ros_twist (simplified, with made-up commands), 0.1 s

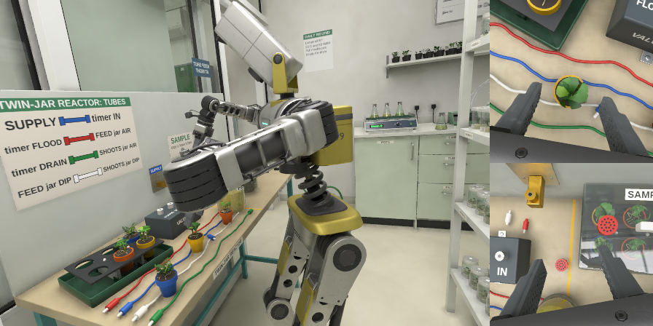R 352 -366 245, 42 -10 -90, -24 -97 0, 59. L 354 44 111, 38 -16 -91, -40 -92 0, 65. Base. Camera 268 776 408, -10 -97 -21, -99 13 -10

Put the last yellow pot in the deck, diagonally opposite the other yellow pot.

right_twist: {linear: {x: -0.004, y: -0.006, z: 0.005}, angular: {x: 0.00, y: 0.00, z: 0.00}}
right_gripper: {position: 0.059}
left_twist: {linear: {x: 0.000, y: 0.000, z: 0.000}, angular: {x: 0.00, y: 0.00, z: 0.00}}
left_gripper: {position: 0.065}
cmd_vel: {linear: {x: 0.000, y: 0.000}, angular: {z: 0.00}}
